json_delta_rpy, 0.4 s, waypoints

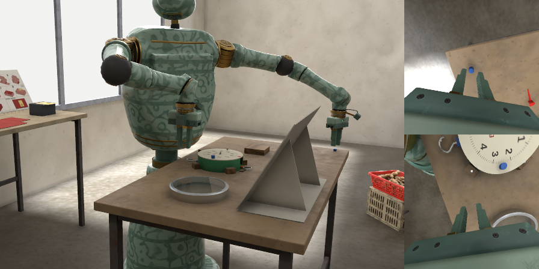R 298 -104 107, -1 -1 -100, 83 56 -1, 23. L 377 665 39, -1 -1 -100, 9 -100 0, 25. Base. Camera 1541 -920 458, -79 57 -21, 58 81 2

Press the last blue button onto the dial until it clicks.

{"left": {"position": {"x": -0.9, "y": 0.9, "z": -21.9}}}
